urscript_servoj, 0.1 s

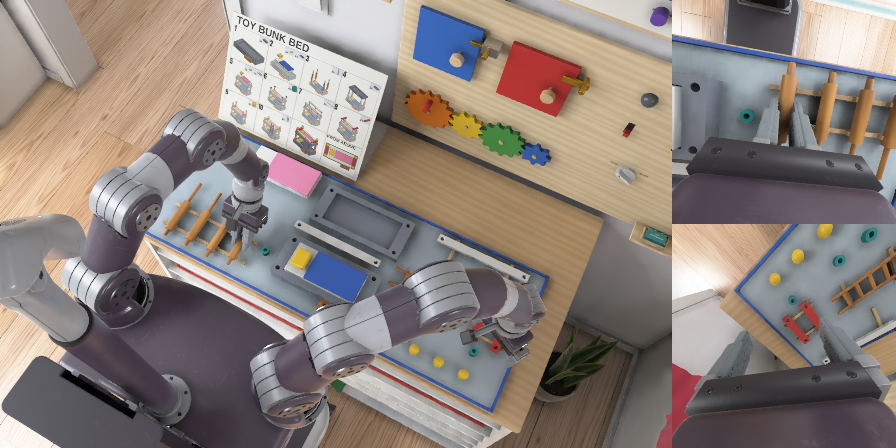R joints 44 35 21 89 0 35 -14, 367 -484 868, 0 0 -100, 50 87 0, 94. L joints -9 44 39 82 5 39 3, 348 132 751, -40 0 -92, 2 100 0, 19. Torso joints 683. Base. Camera -105 -379 2188, 38 21 -90, 47 -88 -1
servoj([0.7693, 0.6082, 0.3723, 1.5554, -0.0002, 0.6078, -0.2471]) # right
rq_move(0) # right
servoj([-0.1505, 0.7625, 0.6746, 1.4297, 0.0893, 0.6798, 0.0485]) # left
rq_move(204) # left
set_torso([0.683])
set_base([0.000, 0.000, 0.0000])

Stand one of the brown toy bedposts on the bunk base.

servoj([0.7703, 0.6074, 0.3726, 1.5562, 0.0007, 0.6068, -0.2489]) # right
servoj([-0.2524, 0.5539, 0.7096, 1.5725, 0.0950, 0.5572, 0.0361]) # left
rq_move(232) # left
set_base([0.000, 0.000, 0.0002])
